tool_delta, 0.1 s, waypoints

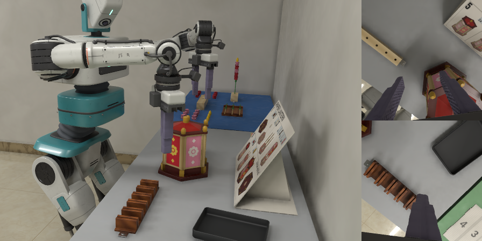R -29 337 874, 0 100 0, 40 0 -92, 0. L 93 287 1370, 0 100 0, 60 0 -80, 70. Base. Camera 559, 1 28 96, 100 -3 0

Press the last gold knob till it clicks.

done
